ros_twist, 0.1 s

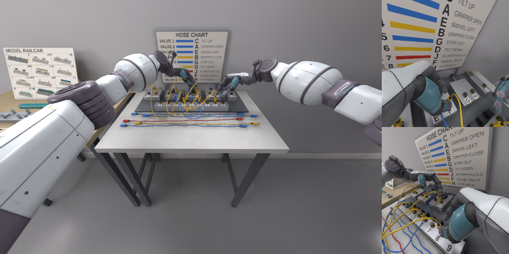R 937 -169 949, -25 66 -71, 93 38 2, 7, tips 22 38 153, 24 77 154, 9 54 86. L 1050 -16 952, -23 -67 -70, -96 25 8, 9, tips 21 -37 153, 23 -79 155, 9 -54 93. Base. Head 0 40. Camera 255 0 1271, 77 0 -64, 0 -100 0

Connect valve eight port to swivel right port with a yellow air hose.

right_twist: {linear: {x: 0.015, y: -0.075, z: 0.159}, angular: {x: -0.08, y: 0.00, z: 0.00}}
right_gripper: {position: 0.009}
right_thumb: {thumb_x: -0.012, thumb_y: -0.011, thumb_z: 0.010}
right_index: {index_x: 0.000, index_y: 0.000, index_z: 0.000}
right_middle: {middle_x: -0.010, middle_y: 0.004, middle_z: 0.015}
left_twist: {linear: {x: -0.041, y: 0.084, z: 0.160}, angular: {x: 0.09, y: -0.03, z: 0.01}}
left_gripper: {position: 0.009}
left_thumb: {thumb_x: 0.000, thumb_y: 0.000, thumb_z: 0.000}
left_index: {index_x: 0.000, index_y: 0.000, index_z: 0.000}
left_middle: {middle_x: 0.000, middle_y: 0.000, middle_z: 0.000}
cmd_vel: {linear: {x: 0.000, y: 0.000}, angular: {z: 0.00}}
head: {pan: 0.00, tilt: 0.00}
